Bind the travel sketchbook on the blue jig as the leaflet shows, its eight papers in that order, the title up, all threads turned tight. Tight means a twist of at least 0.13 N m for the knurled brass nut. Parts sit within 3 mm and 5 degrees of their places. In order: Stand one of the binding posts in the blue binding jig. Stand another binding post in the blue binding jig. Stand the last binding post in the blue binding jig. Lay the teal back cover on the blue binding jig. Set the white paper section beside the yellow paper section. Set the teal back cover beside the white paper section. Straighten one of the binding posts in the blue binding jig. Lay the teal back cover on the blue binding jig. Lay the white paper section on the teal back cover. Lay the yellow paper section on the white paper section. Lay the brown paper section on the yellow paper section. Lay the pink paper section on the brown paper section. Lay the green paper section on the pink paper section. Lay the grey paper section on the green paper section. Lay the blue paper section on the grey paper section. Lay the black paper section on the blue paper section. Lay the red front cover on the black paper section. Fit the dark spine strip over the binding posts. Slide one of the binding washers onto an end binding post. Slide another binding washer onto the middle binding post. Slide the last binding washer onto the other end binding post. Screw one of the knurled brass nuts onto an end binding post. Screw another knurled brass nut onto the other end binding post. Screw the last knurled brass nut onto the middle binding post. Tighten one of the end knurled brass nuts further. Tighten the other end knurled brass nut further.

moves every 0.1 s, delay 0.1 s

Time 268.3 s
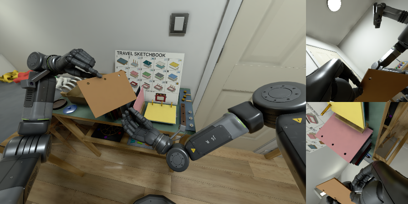C543 R480570312443429541443571542013t515533624i521561626m504560625r487561622l473563609e584545293 L454541326585552493452583529000t514460624i516447626m506455562r490457556l478458551e399584282 E504533

hold
hold
Lt506484494
R496499496499503502500 L501499499
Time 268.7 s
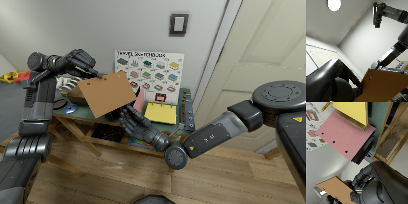C543 R479569313442429541443571541013t515533624i521561626m504560625r487561622l473563609e583545294 L454541326585552493452583529000t514460624i516447626m506455562r490457556l478458551e399584282 E504533

R487498490496508506500
R480496486494511508500e469534509
R479494488494512508500e468537507
R483490495496509506500
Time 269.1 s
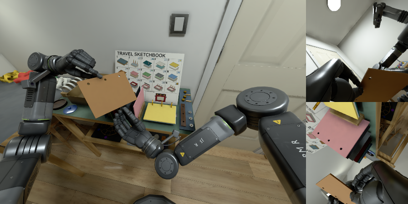C543 R474568310452428550442569544013t515533624i521561626m504560625r487561622l473563609e576551296 L454541327585552493452583529000t515460624i516447626m506455562r490457556l478458551e399584282 E504533

R487486503
R492486506
hold
R500497500500500500500
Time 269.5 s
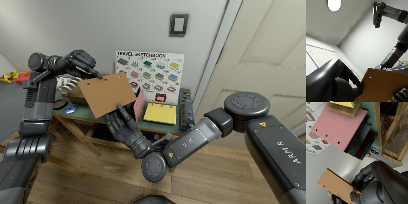C543 R470564311458427554442567546013t515533624i521561626m504560625r487561622l473563609e569556297 L455541327585552493452583529000t515460624i516447626m506455562r490457556l478458551e400584282 E504533

hold
Rt500505500i500494499m500496500r500494500l500494500
hold
Ri500494500m500496500r500494500l500494500
Rt500504500i500496500m500495500r501494500l500494500
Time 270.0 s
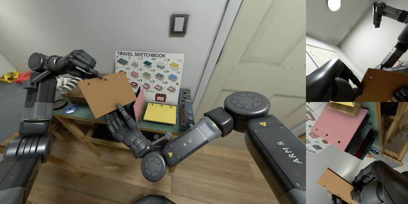C543 R470564312458427555442568546004t515537624i521556625m504557625r487556622l473558610e569555297 L455541327585552493452583529000t515460624i516447626m506455562r490457556l478458551e400584282 E504533

Rt500504500i500496500
Rt500499500i500499500m500495500
Rt501505498i500497499m500500499r500497499l500497499
Rt502513495i499493497m501499499
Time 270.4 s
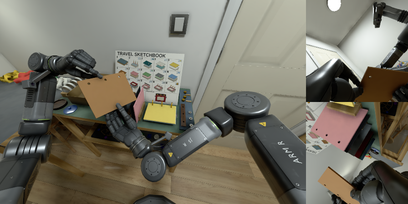C543 R470564311458427555442568546002t515537625i521554626m504553625r488552622l472553610e569555297 L455541327585552493452583529000t515460624i516447626m506455562r490457556l478458551e400584282 E504533

Rt502521492i499490496m501498498
Rt502520492m501496498r500497499
Ri499489496m500496498 Lt502492497i501508497
Rr501496498 Lt500501500i500501500
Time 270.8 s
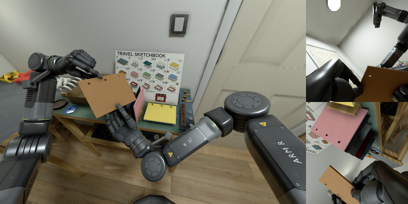C543 R470564312458427555442568546000t515540624i521554626m505553625r487551622l472551609e569555297 L455541327585552493452583529000t515460624i516447626m506455562r490457556l478458551e400584282 E504533

Rt501518493i500488495 Li500499500
Lt500501500i500499500
Lt501502500i500498500
Lt500503500i499497500
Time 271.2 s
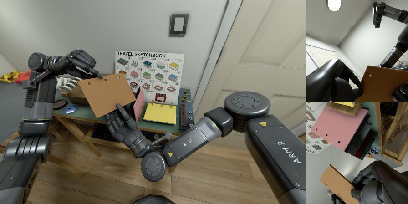C543 R470564312458427555442568546000t516540624i522554626m504553624r488550621l472551609e569555297 L455541327585552493452583529000t515462624i516445626m506455562r490457556l478458551e400584282 E504533

Rr500498499
Lm500500502r500501502l500501501
Lm500503504r500503503l501503503
Lm500501505r500502506l500501504
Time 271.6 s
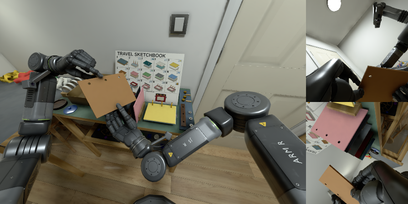C543 R470564312458427555442568546000t516540624i522554626m504553624r487550622l472551609e569555297 L455541327585552493452583529001t515464624i516442626m507455563r490458557l478459551e400584282 E504533

R504503495499502500500 L499496501m500501507r500501504l500501503
R510511489497504498500 L496489506m500500506r500500503l500501506
R514514485495508495500 L494485509m500499504r500500502
R514507489493512493500 L493484509m500500502r500500502
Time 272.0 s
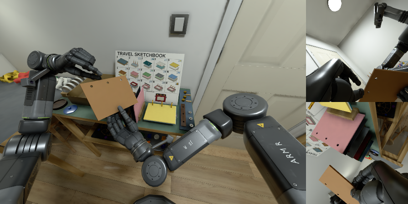C543 R472567309459430558445570546000t516540624i522554626m504553624r487550622l472551609e569557297 L453539328585552493452583529000t515464624i516442626m507457571r490460562l478461557e400583283 E504533

R512500493491515491500 L495488506m500500502r500500502
R510496495490516491500 Lr500500502l501500501
R509496495490516490500e480495503 Lm500500502r500500502
R509496496490516491500
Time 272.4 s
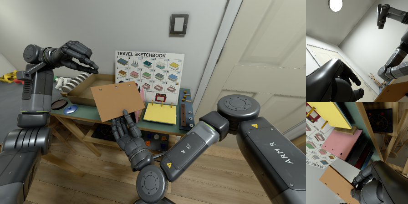C543 R476568308463442573462581546000t516540624i522554626m504553624r487550622l472551609e565558297 L451536331585552493452583529000t515464624i516442626m507457573r490460565l479461560e401579286 E504533

R510495496490516490500 L505501500501499503500
R510495496490516491500e479509499 L511505502504497508500
R509496497491515491500e480511499 L517508504506495512500
R506497497491512493500e479487500 L518508504506495513500e496490501
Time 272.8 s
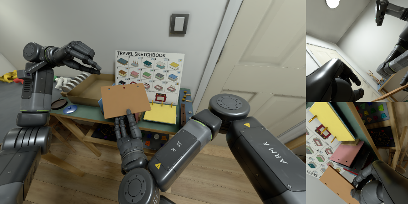C543 R480567307473457586483590540000t516540624i522554626m504553624r487550622l472551609e557558298 L454538331582557496446579530000t515464624i516442626m507456574r490460565l479461560e401578286 E504533

R505497498493511494500e477450499 L516508504505495512500
R506495498494511494500e476433495 L516507504506495513500
R508496497493514492500e476437491 L520510505507494515500
R509496497490515491500e479448488 L524512506508493517500
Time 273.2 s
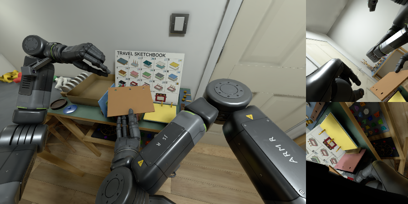C543 R483567306483467593497594533000t516540624i522553625m504553624r487550621l472551609e549545297 L459542334571570506432566531000t515464624i516442626m507456574r490460565l479461560e400574286 E504533

R509496497489516491500e480460487 L525514507508493518500
R509496498489516491500e483467487 L525513507508493518500
R509497497489516490500t500519492i498488495r501497499e483474488 L525513507508493518500
R509497498490516490500e486477488 L525514506508493518500
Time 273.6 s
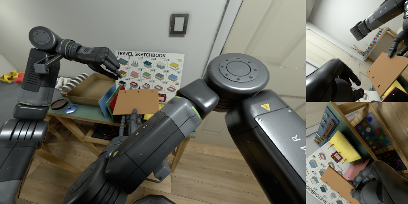C543 R486567306500481598514597519000t516540624i522553625m504553624r487550621l472551609e541528292 L468548338552583519416545530000t515464624i516442626m507456574r490460565l479461560e401571288 E504533

R509497498490516490500e486482489 L526514506508492518500
R509497498490516491500e487483489 L526514507508492518500
R510499498489516491500e489488491 L526516507508493518500
R513504500488515493500e495493495 L524521507508494518500
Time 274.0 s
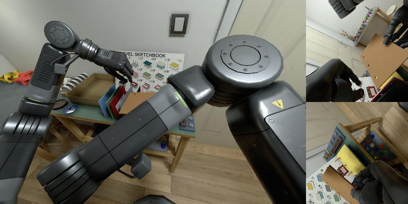C543 R490567306519493598529596501000t515540624i522554625m504553624r488550622l472551609e536520288 L476554341528590532405521524000t515464624i516442626m507456574r490460565l479461560e404567292 E504533

R519516503486512497500e508506505 L521530505507494515500
R525528506486507503500e524513513 L516535504505495511500
R528538507488500510500e538526520 L510536501503497506500e501509498
R527540507492496514500e547536522 L505527500e497513495
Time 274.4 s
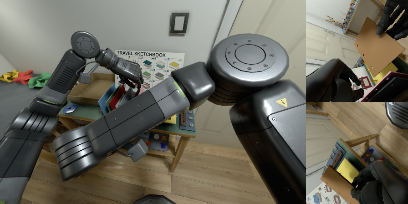C543 R498574307532509594530593481000t515540624i522554625m504553624r488550622l472551609e538520289 L482566344509591541402501518000t515464624i516442626m507456574r490460565l479461560e408566294 E504533

R522536505494494514500e545537518 L501515499
R515525504496495510500e535532512 L500504499
R508512501498497506500e519516505
R503504499500499502500e507507502
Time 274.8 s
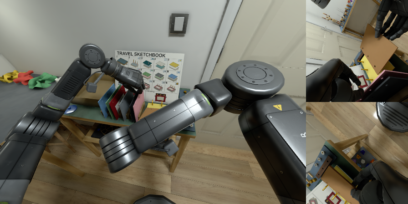C543 R505587309523521595516595475000t515540624i522554625m504553624r488550622l472551609e553533295 L483571344508591542402500518000t515464624i516442626m507456574r490460566l479461560e406569292 E504533

hold
hold
R503496512506499503500e506486497
R505492525511497505500e511480495
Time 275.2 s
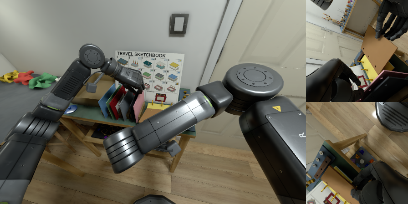C543 R505588310523521595516596475000t515540624i522554625m504553624r488550622l472551609e555535296 L483571344508591542402500518000t515464624i516442626m507456574r490460566l479461560e406570292 E504533

R508492534512497505500e516481495
R508496534507498503500e517493498
R507501530e514502500
R505505524501499501500
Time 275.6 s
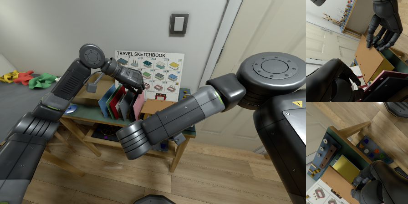C543 R507585322519510598511599488000t515540624i522554625m504553624r488550622l472551609e560528294 L483571344508591541402500518000t515464624i516442626m507456574r490460565l479461560e406569292 E504533

R503505512t499518493
R502502504
hold
hold
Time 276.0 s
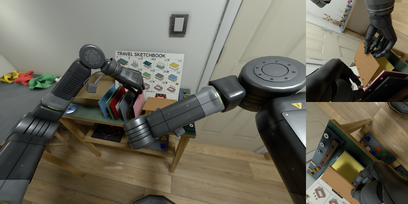C543 R508588327518510598510599488000t515539624i522553625m504553624r488550622l472551609e563531295 L483572344508591541402500518000t515464624i516442626m507456574r490460566l479461560e406570292 E504533

hold
R500503499
R500506498501500500500
R500509498
R501508498
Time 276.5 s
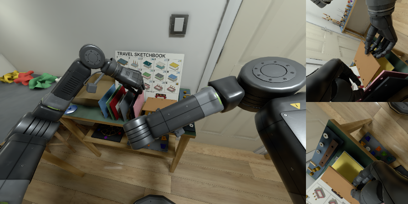C543 R508589327518510598510599488000t515539624i522553625m504553624r488550622l472551609e563531295 L483572344508591541402500518000t515464624i516442626m507456574r490460566l479461560e406570292 E504533

R501508499
R501506499
R501504499
hold
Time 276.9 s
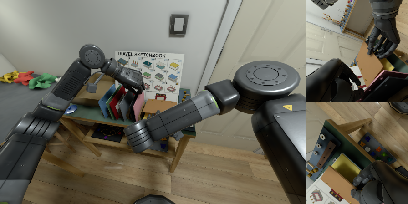C543 R508592327518509598511599489000t515539624i522553625m504553624r488550622l472551609e562533296 L483572344508591541402500518000t515464624i516442626m507456574r490460565l479461560e406570292 E504533

hold
hold
R501506500498500501500 L501509500
R501513501496500501500 L501518500
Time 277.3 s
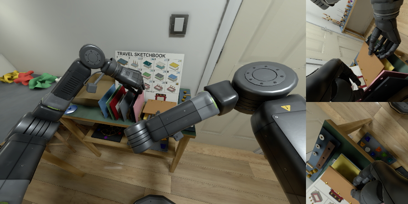C543 R508593327518509598511599489000t515539624i522553625m504553624r488550622l472551609e562534296 L483572344508591541402500518000t515464624i516442626m507456574r490460566l479461560e406570292 E504533

R501513501496500501500 L501524500500500501500
L501520500
L501512499
hold
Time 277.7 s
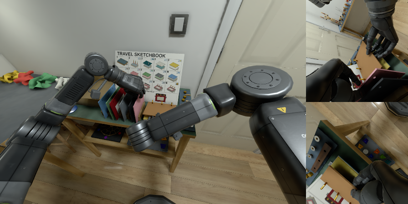C543 R508597328518513597509598485000t515539624i522553625m504553624r488550622l472551609e562536296 L483579344507591541402500518000t515464624i516442626m507456574r490460566l479461560e405574290 E504533

hold
Rt500514495i499490496m500498499r500498499 Lt500497500i501505500
R501499499t500505499i499497499m500499500r500499500 Lt500495500i501507500
Rt500499500i500501500m500501500r500501500l500501500 Lt500495500i501507499
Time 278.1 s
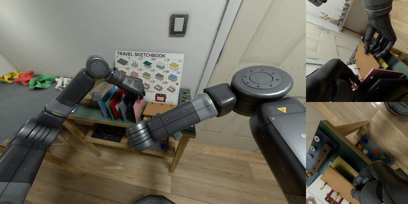C543 R508597328518514597509598485000t515539624i522553625m504553624r488550622l472551609e562536296 L483581344507591542402500518000t515464624i516442626m507456574r490460566l479461560e405574290 E504533

Rt500499500i500502500m500502500r500502500l500502500 Lt500495500
Rt500499500i500502500m500502500r500502500l500503500 Lt500494498i501507498m500500499l500500499
Rt500498500i500502500m500503500r500503500l500503500 Lt501487495i502511496m500500497r500500498l500500498
Rt500496500i500505500m500505500r500506500l499506500 Lt502482492i503516493r500500497l501500497
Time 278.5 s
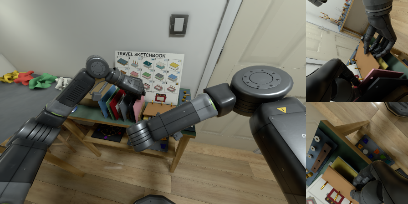C543 R508597328518513597509598485003t515537625i522556626m504554625r488552622l472553609e562536296 L483581344507591542402500518000t515462625i516448626m507456574r490460565l479461560e405574290 E504533

Rr500507500l499508500 Lt502483493m500500497
Rm500506501r500507500l499507500 Lt502483494i503518493m500500497r500500497l501499497
Rm500506502l501505500 Lm500500497r500500497
R501499498m500507503 L500497499m500500497l500500498
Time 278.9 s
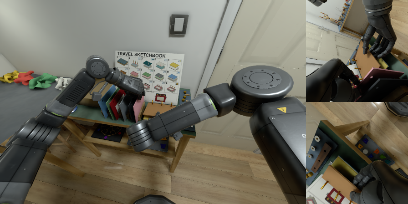C543 R508597328518513597509598485010t515534625i522561626m504556624r488559622l471561609e562536296 L483581344507591542402500518000t515460624i517447626m507456570r490460562l479461556e405574290 E504533

R500498490m500507503 L501485499i503517493m500500497r500500497l500500498
R498496481m500507502 L501469499
R495489472 L502453499i503516494m500500497r500499497l500499498
R494480470502499501500m500499500 L501445498
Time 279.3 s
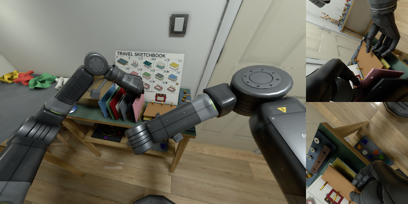C543 R507596324518514597509598484014t515533625i522561626m504563626r488561622l472563609e562536296 L483576344507591541402500518000t516461625i519448626m507456567r491460559l479461554e406572291 E504533

R493479475506494503500m500497499 L501441498
R492483483510488506500m500496499 L501440498m500499498r499499499l500499499
R492488490512485507500 L501440498
R492491494513484507500 L499444498499501498500
